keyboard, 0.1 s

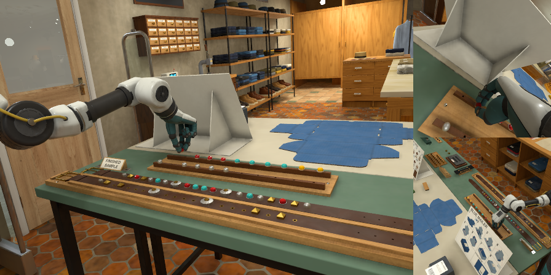R -107 285 944, 2 100 3, 51 -4 86, 7, tips 15 34 124, 23 56 125, 7 55 125, -10 40 61, -21 39 56. Base. Camera 343, -3 27 96, 100 10 0

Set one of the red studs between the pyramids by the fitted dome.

> a13 r1 s15 x7 ring 0 1 -2 little 0 1 -2
